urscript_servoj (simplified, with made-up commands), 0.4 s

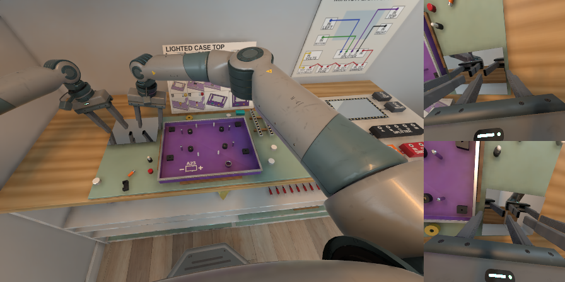R joints 90 -6 -101 58 -79 69 -115, 679 175 47, 1 21 -98, 5 98 21, 70. L joints 85 47 -91 80 98 -79 29, 686 317 46, -1 -21 -98, 5 98 -21, 71. Torso joints 646. Base. Camera 132 -9 566, 62 -10 -77, -15 -99 0
right: servoj([1.5723, -0.1032, -1.7688, 1.0125, -1.3792, 1.2082, -2.0038])
right: rq_move(116)
left: servoj([1.4891, 0.8122, -1.5927, 1.3990, 1.7101, -1.3727, 0.5143])
left: rq_move(115)
set_torso([0.646])
set_base([0.000, 0.000, 0.0000])

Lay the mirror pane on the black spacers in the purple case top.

right: servoj([1.5463, -0.1095, -1.7804, 0.9973, -1.3916, 1.1890, -2.0120])
left: servoj([1.4664, 0.8062, -1.6033, 1.3914, 1.7009, -1.3438, 0.5092])
set_torso([0.653])
